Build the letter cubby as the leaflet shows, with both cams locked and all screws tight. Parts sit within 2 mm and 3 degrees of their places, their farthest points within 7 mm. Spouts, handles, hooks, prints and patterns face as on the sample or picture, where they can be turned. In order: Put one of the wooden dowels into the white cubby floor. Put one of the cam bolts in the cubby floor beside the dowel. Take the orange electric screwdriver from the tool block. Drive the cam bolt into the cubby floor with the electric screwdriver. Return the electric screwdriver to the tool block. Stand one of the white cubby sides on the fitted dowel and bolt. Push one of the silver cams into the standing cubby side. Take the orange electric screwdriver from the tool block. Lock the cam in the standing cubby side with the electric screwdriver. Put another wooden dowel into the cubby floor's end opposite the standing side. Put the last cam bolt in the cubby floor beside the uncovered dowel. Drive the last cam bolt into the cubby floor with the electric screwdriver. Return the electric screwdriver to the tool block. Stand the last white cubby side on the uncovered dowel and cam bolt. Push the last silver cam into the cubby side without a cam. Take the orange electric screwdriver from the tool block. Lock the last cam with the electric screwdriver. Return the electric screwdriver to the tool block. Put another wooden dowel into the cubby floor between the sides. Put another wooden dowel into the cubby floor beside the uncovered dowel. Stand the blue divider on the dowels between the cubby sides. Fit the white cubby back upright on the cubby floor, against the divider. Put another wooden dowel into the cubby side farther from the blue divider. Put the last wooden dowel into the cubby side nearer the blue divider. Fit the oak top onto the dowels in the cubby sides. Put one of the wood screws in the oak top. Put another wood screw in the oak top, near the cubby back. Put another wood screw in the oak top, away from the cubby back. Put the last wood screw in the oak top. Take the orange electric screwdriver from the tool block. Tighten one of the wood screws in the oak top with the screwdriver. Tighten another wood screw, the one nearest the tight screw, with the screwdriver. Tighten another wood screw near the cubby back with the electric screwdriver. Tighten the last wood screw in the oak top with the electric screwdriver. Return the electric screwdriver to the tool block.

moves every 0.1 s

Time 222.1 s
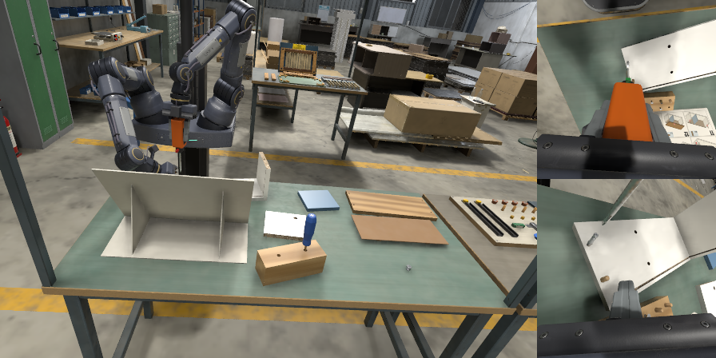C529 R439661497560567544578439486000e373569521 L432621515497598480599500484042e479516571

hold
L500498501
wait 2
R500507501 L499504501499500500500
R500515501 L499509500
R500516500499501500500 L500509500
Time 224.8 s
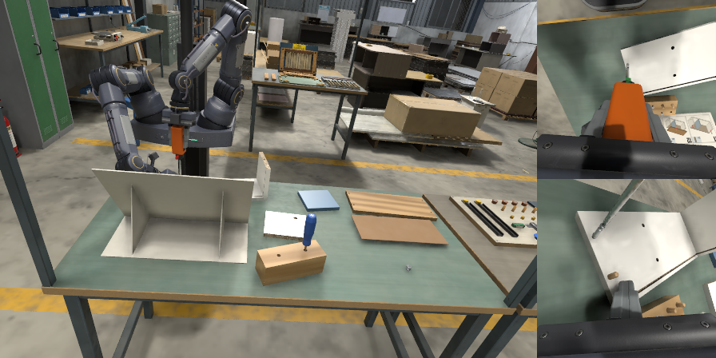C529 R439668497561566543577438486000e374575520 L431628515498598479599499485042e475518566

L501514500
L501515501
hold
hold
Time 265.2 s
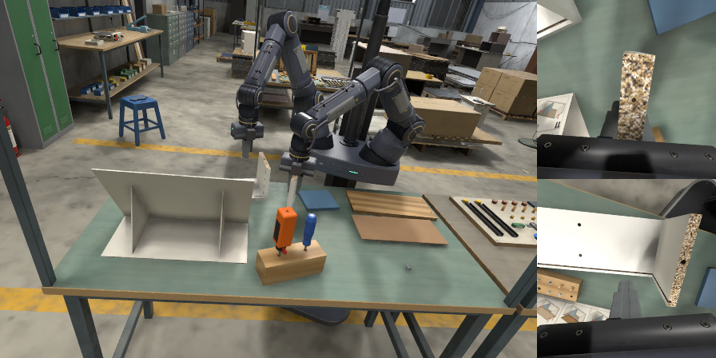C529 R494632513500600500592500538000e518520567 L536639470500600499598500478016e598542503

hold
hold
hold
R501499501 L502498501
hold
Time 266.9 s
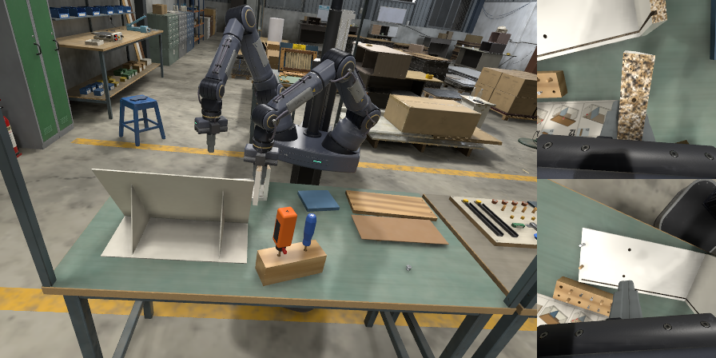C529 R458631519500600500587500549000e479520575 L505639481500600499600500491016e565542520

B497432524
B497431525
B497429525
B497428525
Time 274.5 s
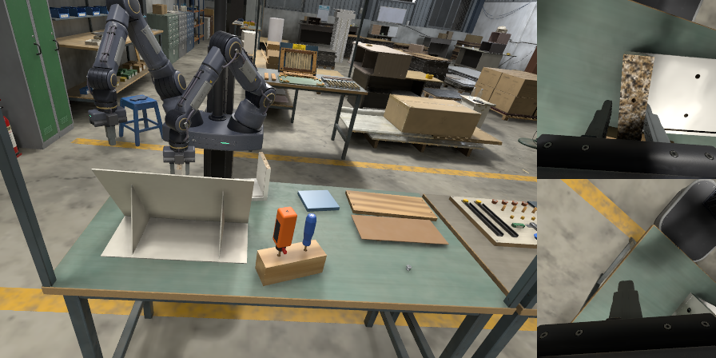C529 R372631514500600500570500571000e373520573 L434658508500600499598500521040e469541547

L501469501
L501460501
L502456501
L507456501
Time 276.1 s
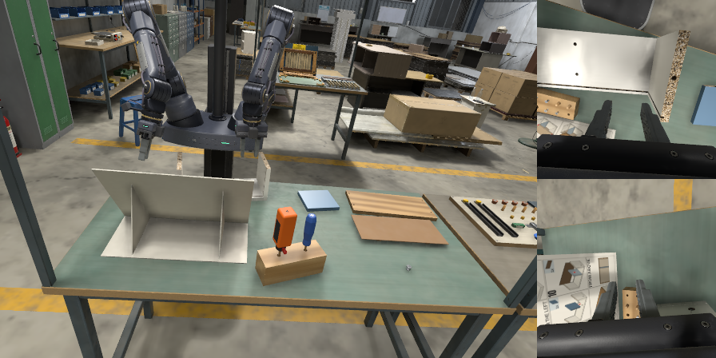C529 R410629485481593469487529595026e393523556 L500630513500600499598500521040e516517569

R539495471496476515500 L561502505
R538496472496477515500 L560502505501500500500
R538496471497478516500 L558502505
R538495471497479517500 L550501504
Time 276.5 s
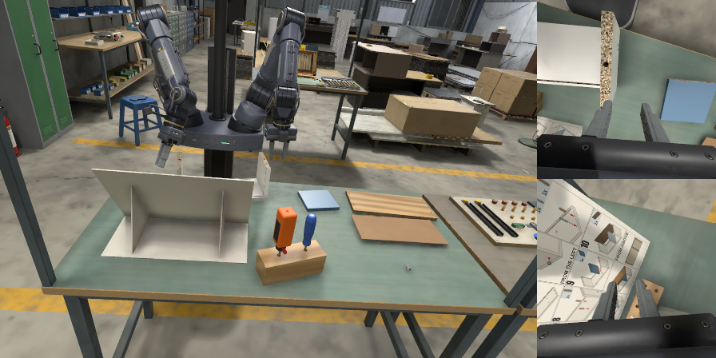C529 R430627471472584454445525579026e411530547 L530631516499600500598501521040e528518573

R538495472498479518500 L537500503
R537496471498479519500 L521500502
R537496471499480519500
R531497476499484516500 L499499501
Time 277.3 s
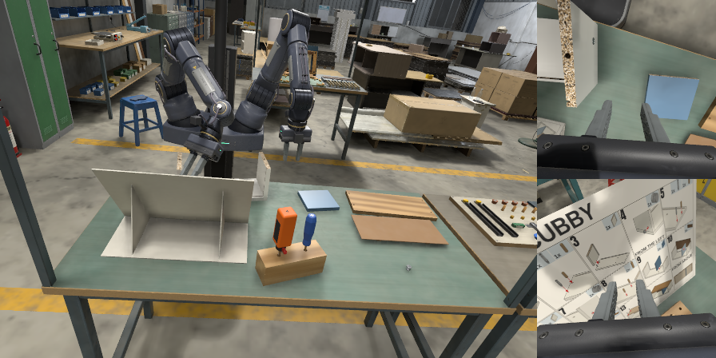C529 R452625455464571439414500551026e429542541 L538631516500600500598500521040e529519573

R498500501500500500500
hold
hold
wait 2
L498499501
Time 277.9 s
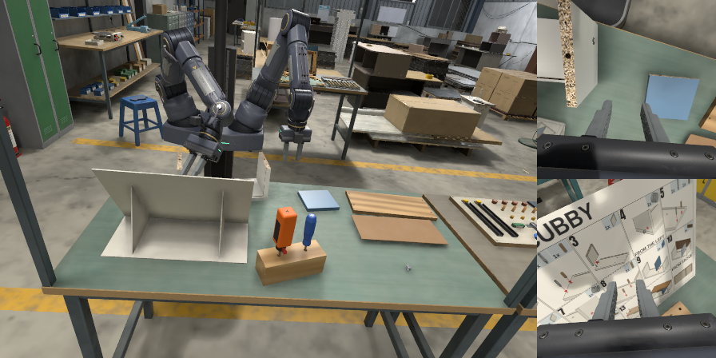C529 R452625455464571439414500551026e429542541 L538631516500600500598500521040e529519573

R498499501 L497499501
hold
R498499502
hold
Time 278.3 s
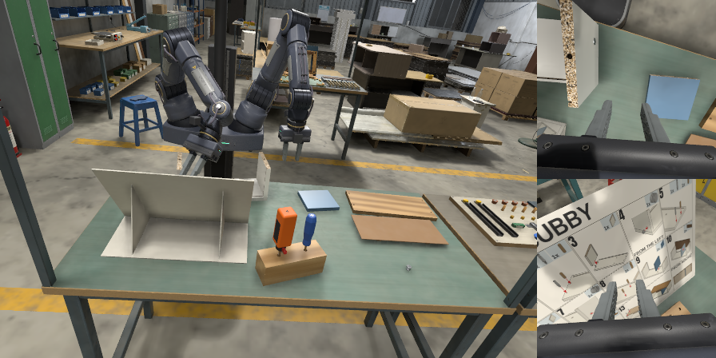C529 R452625455464571439414500551026e429542541 L537631516500600500598500521040e529519573

R499499501
B500501500
B500506500
B501512500
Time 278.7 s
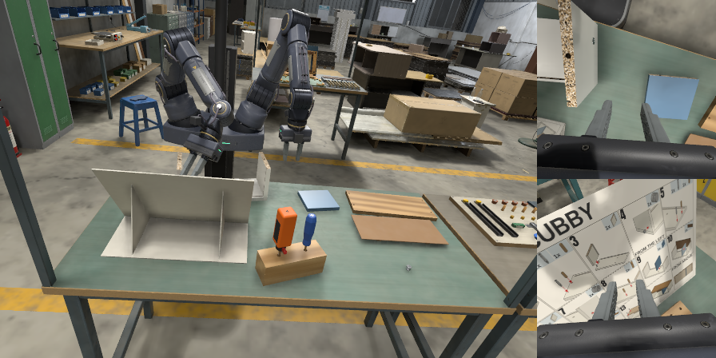C529 R453625455464571439414500551026e430542541 L538631516500600500598500521040e530519573

B502519500
B502526500
B502531500
B502536500
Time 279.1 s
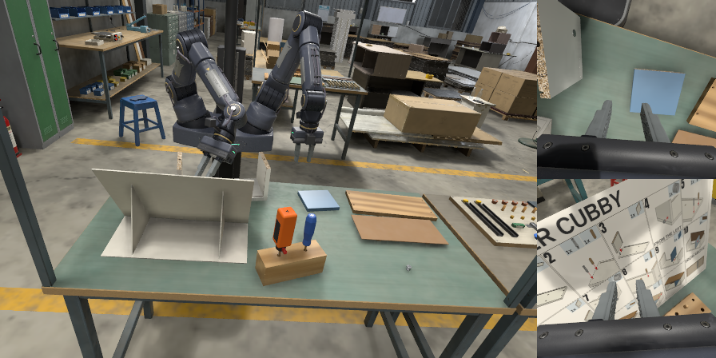C529 R465625454464571439414500551026e440542540 L550631516500600500598500521040e541519572

B503542501
B503548501
B504553500
B504558500
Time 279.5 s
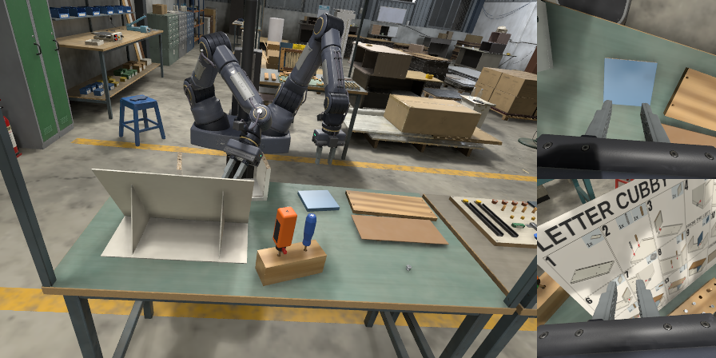C529 R486625453464571439414500551026e461542539 L572631514500600500598500521040e561519571

B504560500
B504565501
B505566501
B505568500
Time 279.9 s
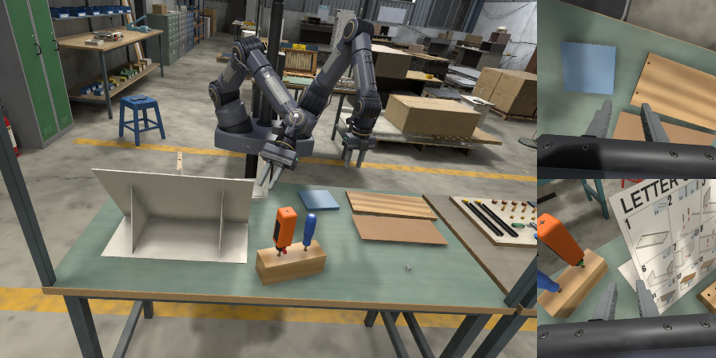C529 R515625451464571439414500551026e488542537 L601631513500600500598500521040e589519570

B505571500
B505572501
B505572501
B505572500
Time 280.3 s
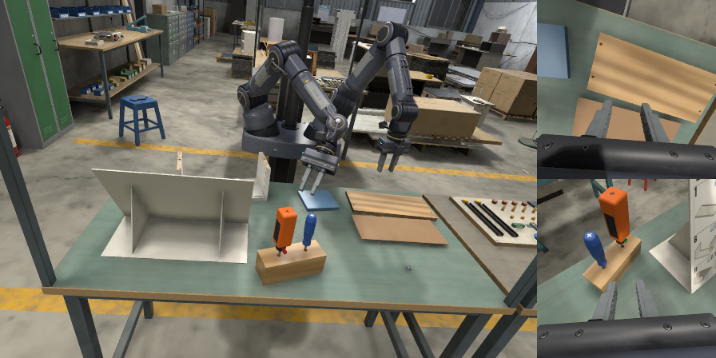C529 R547625449464571439414500551026e520542535 L633631511500600500598500521040e621519568

B505571500
B505571501
B505570501
B505566500
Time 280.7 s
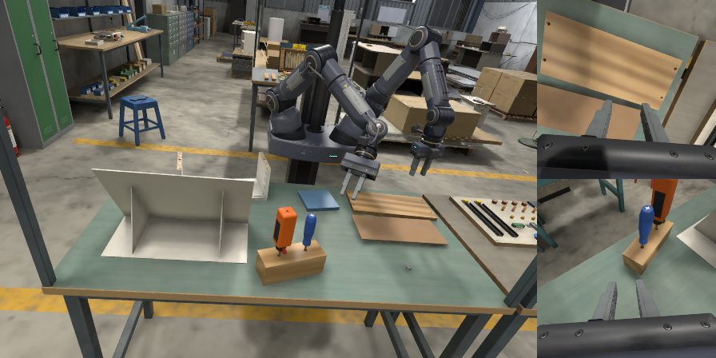C529 R579625447464571439414500550026e551542533 L664632509500600500598500522040e652519566

B504563500
R497499501 B504560500
B504556501
L498499501 B504554501
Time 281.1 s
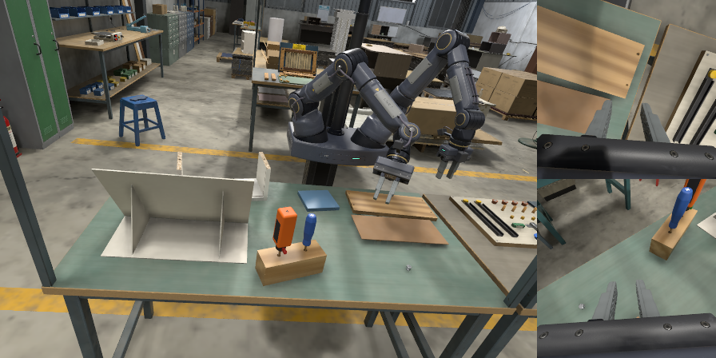C529 R604625446464571439414500550026e578542532 L689631508500600500598500522040e678519565

B503548500
B503543500
B503538500
B502531500
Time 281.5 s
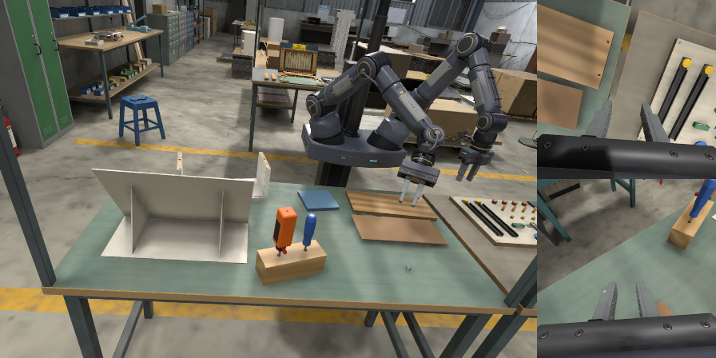C529 R623625445464571439414500550026e597542530 L708632507500600500598500522040e697519564

B502525500
B501519500
B501514500
hold
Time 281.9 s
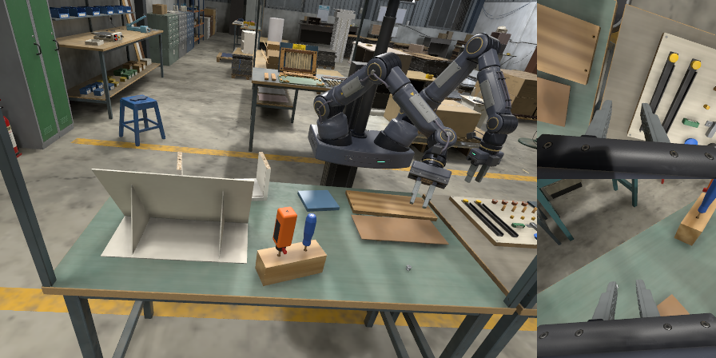C529 R630625444464571439414500550026e606542530 L715631507500600500598500522040e706519563

hold
hold
hold
hold
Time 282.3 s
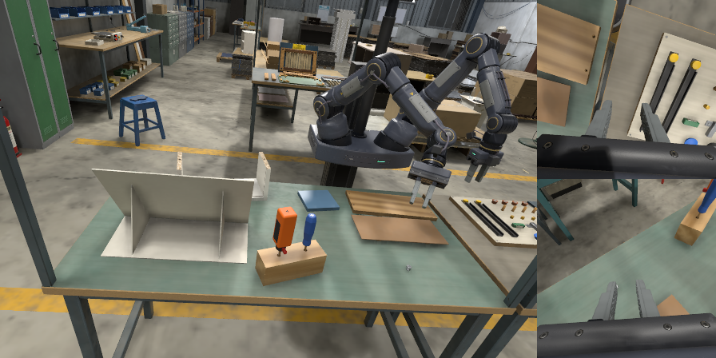C529 R630625444464571439414500550026e606542530 L715631507500600500598500522040e707519563

hold
hold
hold
R500512493
R501526485
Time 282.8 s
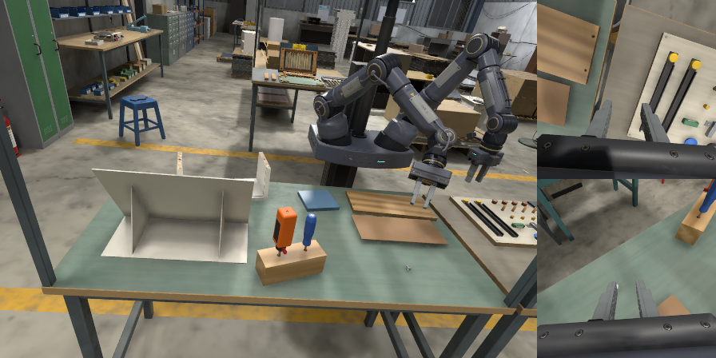C529 R630627443464571439414500550026e607543529 L715631507500600500598500522040e707519563

R501540482
R502546483
R502550483
R501550483
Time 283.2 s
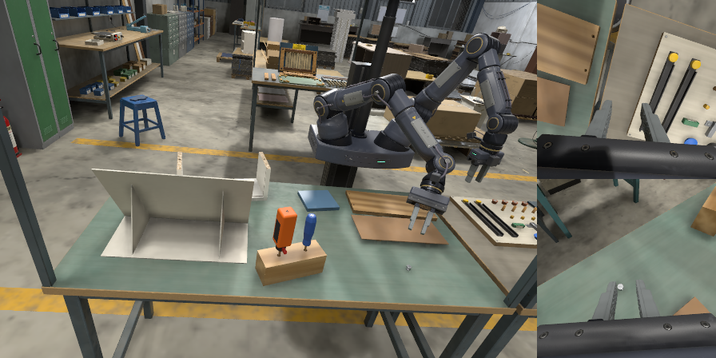C529 R631650434464571439414499551026e614565519 L715631506500600500598500522040e707519563

R501540484
R501528485
R501514491
hold
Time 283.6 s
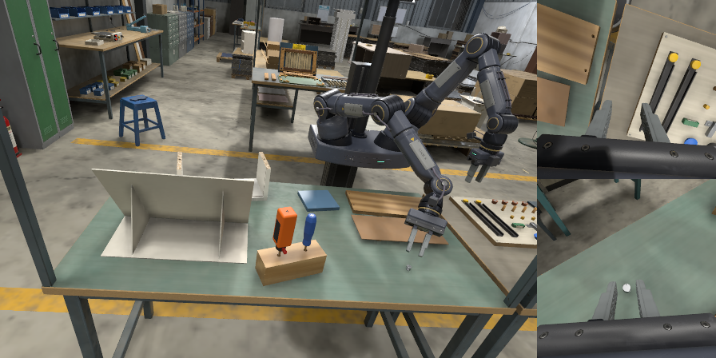C529 R632661429464571439414499551026e615574517 L715631506500600500598500522040e707519563

hold
hold
R499499501
hold
R497503498
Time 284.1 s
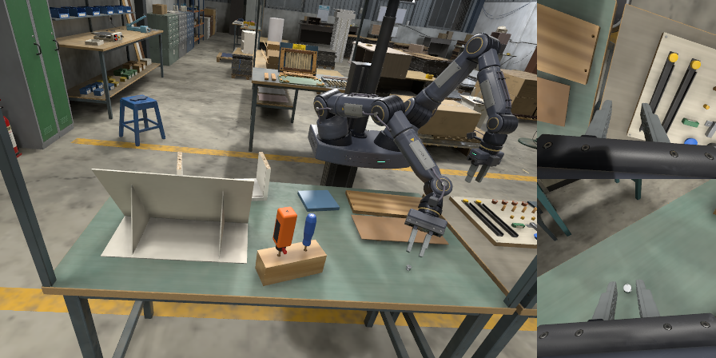C529 R632660429464571439414500550026e615574517 L715631506500600500598500522040e707519563

R495511494
R494517492500501499500
R494517493
R496514496499501500500
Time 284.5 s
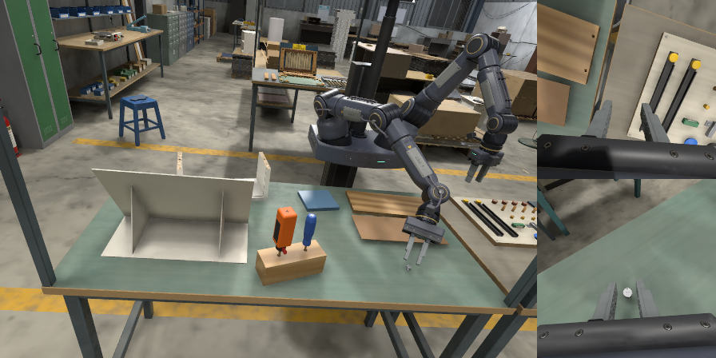C529 R630667425464571439414500551026e615581515 L715631506500600500598500522040e707519563

R498511499
R499507500
hold
hold
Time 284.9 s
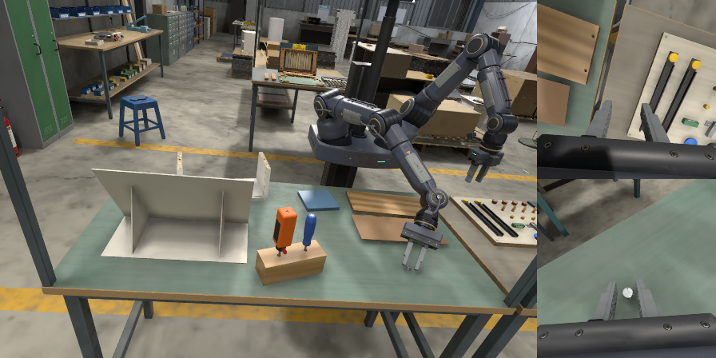C529 R630670425464570439414500552026e615585515 L715631507500600500598500522040e707519563

R499499502500500500474
hold
R499499501
hold
hold
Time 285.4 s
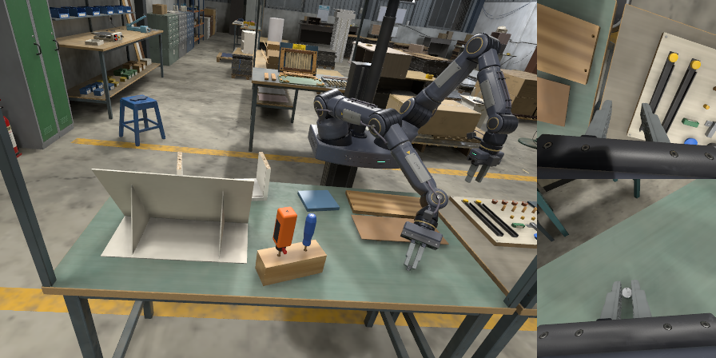C529 R630670425463570439414500552013e615585515 L715631506500600500598500522040e707519563

hold
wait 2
R498488502 L482499502500501501460
R496477503 L464499502499502503500
R487468510 L450498503499502504500
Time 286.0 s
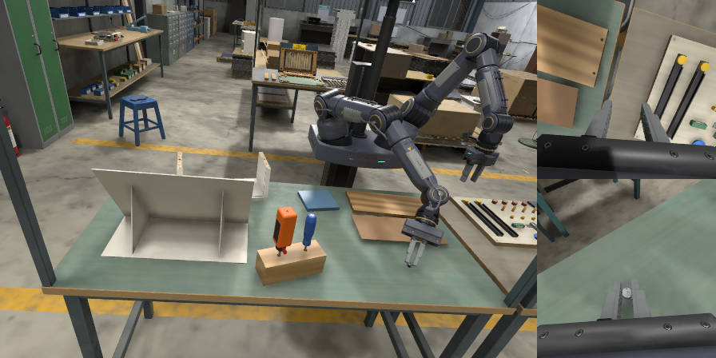C529 R629666425464570439414500552013e615580515 L708632507498600500598502520040e705518563

R475467521 L442498503499502505500
R464468529e478444510 L437498503498502506500
R458473534 L438498504498503506500
R455476536501500499500 L439497504499503506500
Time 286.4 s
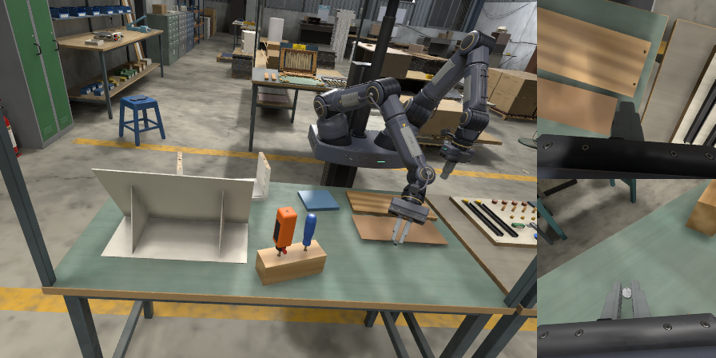C529 R615653436464570439414501551013e606557520 L682631507490599498598510517000e700517562

R455478536502501497500 L440497503499502506500
R457482536505504488500 L439497503498502506500
R462486535509506479500 L440497503498503506500
R463487535511508474500 L439497503498503506500
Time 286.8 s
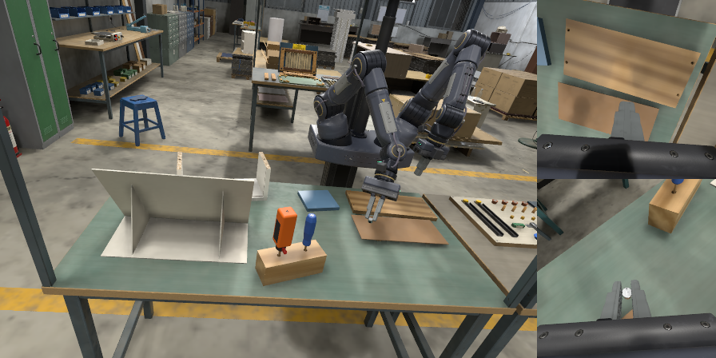C529 R597645451474580446418511556013e588538528 L655630507482598496597519513000e693517559

R465487535512509473500 L439498503498503505500
R465487535513509473500 L439497503498503505500
R465487535513509474500 L440497503498502506500
R465487535514509475500 L441497503498502506500
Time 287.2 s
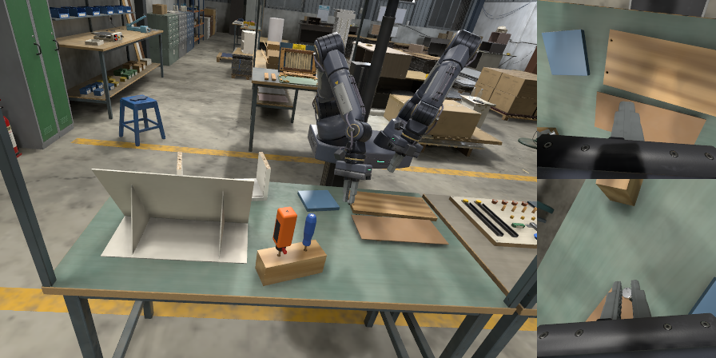C529 R581640466502594465434528570013e555532540 L628629508474596494596526508000e681519554

R465487535516509475500 L441497503498503506500
R465487535517510475500 L440497504498503506500
R466487536517509476500 L441498503498502506500
R465487536518509477500 L442498503498502506500
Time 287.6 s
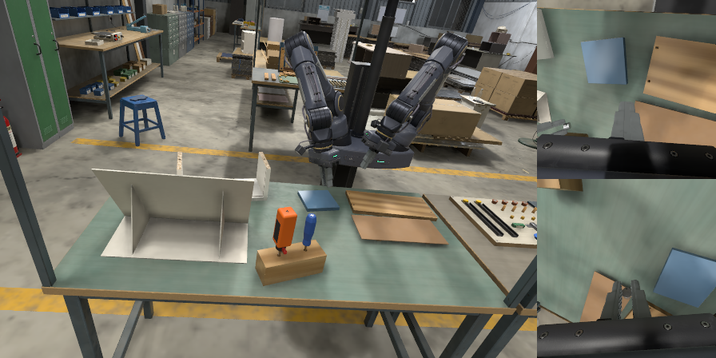C529 R565634481532594486456528585013e532536553 L602628508466594493594534504000e668522550

R465488535519509478500 L444498503498503506500
R465488536520508478500 L451498503498502505500
R465489536521508479500 L463498502498501504500
R470492531518507483500 L481498502
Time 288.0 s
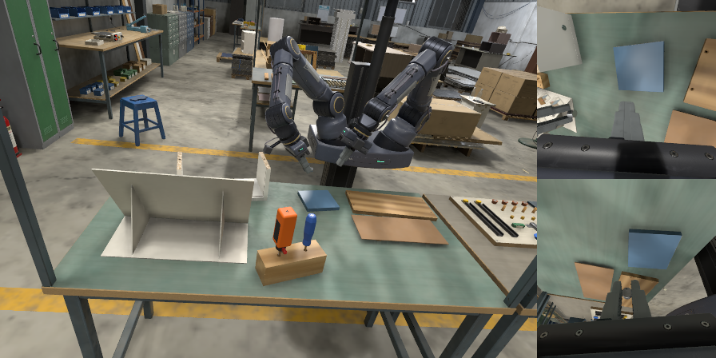C529 R549630496559580507474511596013e522542560 L580628509460591491591540500000e656527548

R476495524515505487500 L495499501
R487497514509502492500
hold
hold
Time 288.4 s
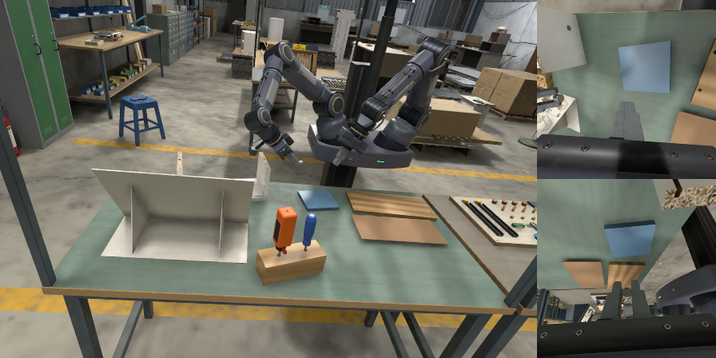C529 R542628502569570515479500598013e518547560 L578628509459591491591541500000e655527548

R501499501
hold
hold
R502499501 L502499501
R503499501 L503500501
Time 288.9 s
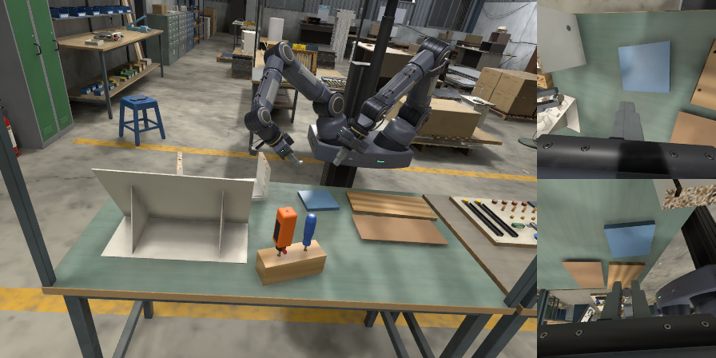C529 R543628503569571515479500598013e518547560 L579628509459591491591541500000e655527548

L503500501
L502499501
hold
hold
B500499500
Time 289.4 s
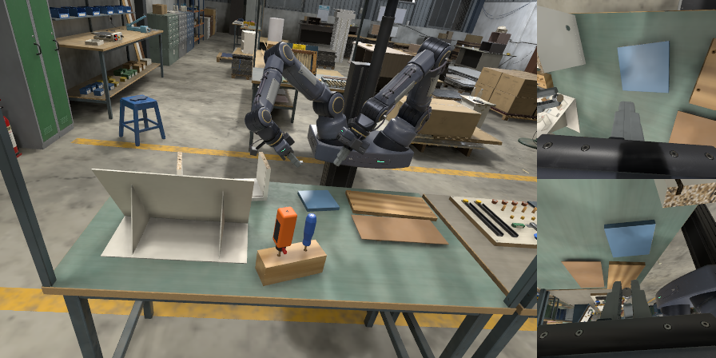C529 R543628502569571515479500598013e518547560 L579628509459591491591541500000e656527548

B499494500
B498486500
B497477500
B497468500
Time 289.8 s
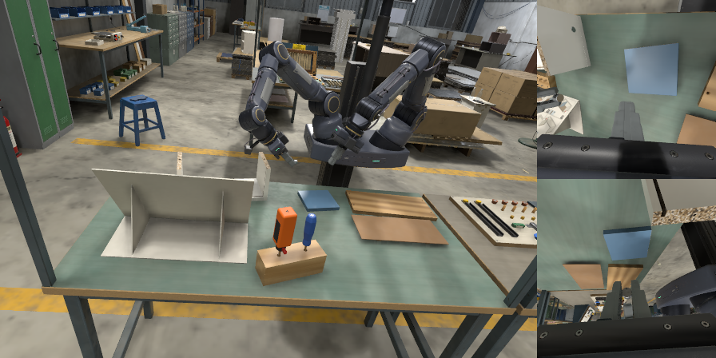C529 R536628503569571515479500598013e512547560 L572628509459591491591541500000e650527549

B496460500
B495454500
B494448500
B493442500
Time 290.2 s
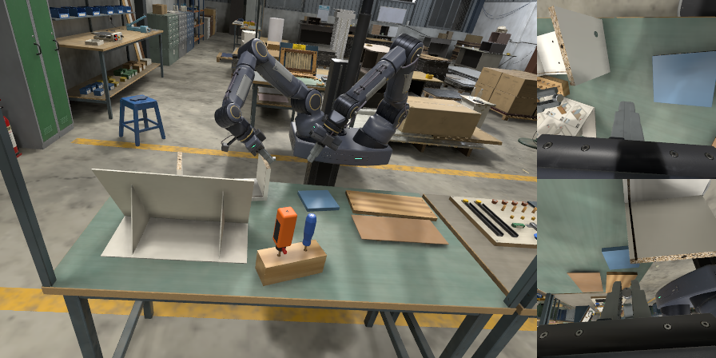C529 R515628505569571515479500598013e493547562 L551628511459591491591541500000e630527551

B493438500
B492434500
B492431500
B492431500
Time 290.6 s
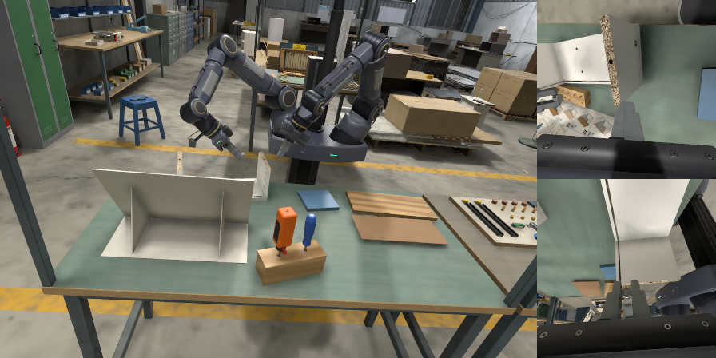C529 R485628508569571515479500598013e464547565 L522628514459591491591541500000e602527554

B492431500
B492431499
B492431499
B493436500
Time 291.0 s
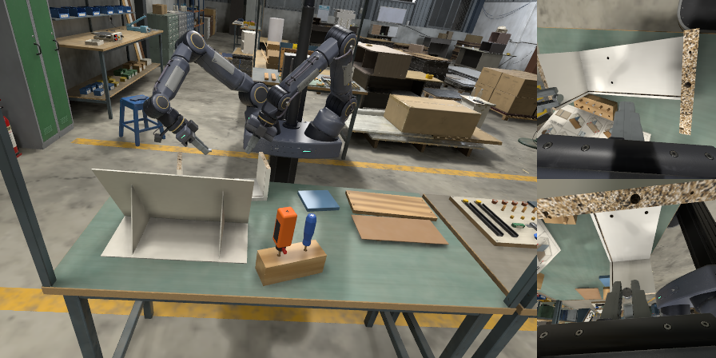C529 R455629511569571515479500598013e434547568 L491628518459591491591541499000e572527556

B494441500
B494445500
B494451500
B495456500
